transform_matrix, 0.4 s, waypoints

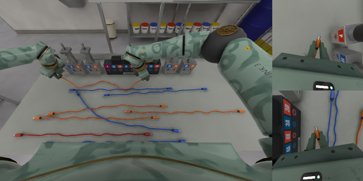R 515 -67 73, 14 -38 -91, -96 -29 -3, 14. L 528 496 75, 14 39 -91, 94 -34 -1, 14. Base. Head 0 58. Camera 143 0 520, 53 0 -85, 0 -100 0
right matrix: 0.252 -0.957 0.144 0.515 -0.879 -0.288 -0.380 -0.067 0.405 -0.031 -0.914 0.073; gripper: 0.014
left matrix: 0.317 0.939 0.135 0.528 0.856 -0.344 0.385 0.496 0.408 -0.006 -0.913 0.075; gripper: 0.014
base: 0.000 0.000 0.000
head: 0.001 1.014

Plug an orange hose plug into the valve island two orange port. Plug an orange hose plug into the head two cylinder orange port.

right matrix: 0.622 -0.702 0.348 0.527 -0.677 -0.705 -0.212 -0.004 0.394 -0.104 -0.913 0.098; gripper: 0.000
left matrix: 0.676 0.675 0.296 0.527 0.615 -0.737 0.278 0.420 0.406 -0.006 -0.914 0.101; gripper: 0.000
